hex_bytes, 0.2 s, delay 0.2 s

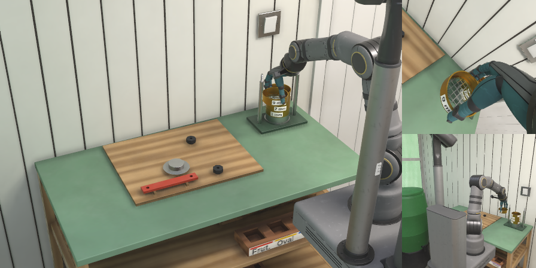R 226 919 1704, 0 100 0, -43 0 90, 76, tips 13 -7 104, 18 81 105, 3 81 105. Base. Camera 1096, 0 53 85, 100 1 0

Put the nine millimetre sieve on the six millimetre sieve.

7029C084A8008008003F2800800800800800800800800800800800800
